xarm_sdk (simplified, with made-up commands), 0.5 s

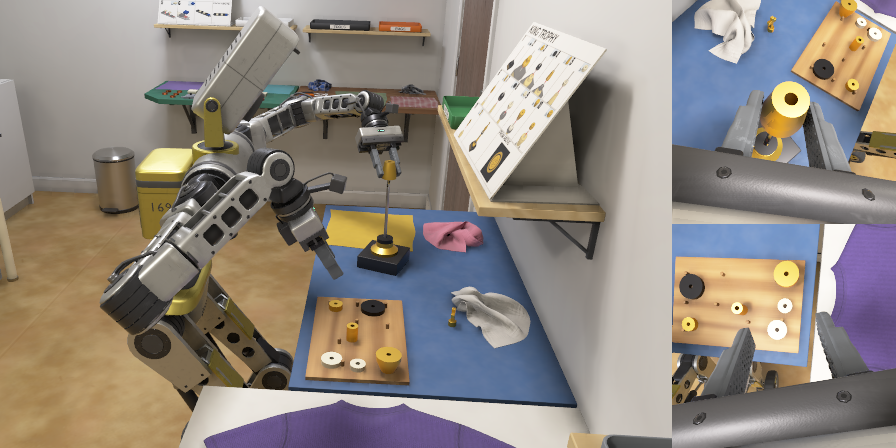R 298 -358 254, 49 10 -87, 21 -98 0, 55. L 444 129 258, 22 -73 -64, -96 -29 0, 36. Base. Camera 284 -1310 751, 2 91 -41, 100 -1 2
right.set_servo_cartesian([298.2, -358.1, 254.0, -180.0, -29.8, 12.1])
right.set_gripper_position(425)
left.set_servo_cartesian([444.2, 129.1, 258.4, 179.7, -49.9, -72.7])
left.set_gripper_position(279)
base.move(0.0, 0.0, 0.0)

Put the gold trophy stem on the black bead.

left.set_servo_cartesian([444.3, 129.1, 246.6, 179.7, -50.0, -72.7])
left.set_gripper_position(233)
